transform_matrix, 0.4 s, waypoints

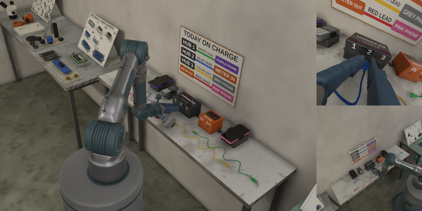R 526 401 905, 92 21 -32, 26 -96 11, 14. Base. Camera -144 -932 2024, 31 74 -59, 93 -38 1
matrix: 0.281 0.256 0.925 0.526 0.180 -0.961 0.211 0.401 0.943 0.107 -0.316 0.905; gripper: 0.014
base: 0.000 0.000 0.000

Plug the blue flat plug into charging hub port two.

matrix: 0.281 0.257 0.925 0.534 0.179 -0.960 0.213 0.404 0.943 0.106 -0.316 0.905; gripper: 0.008
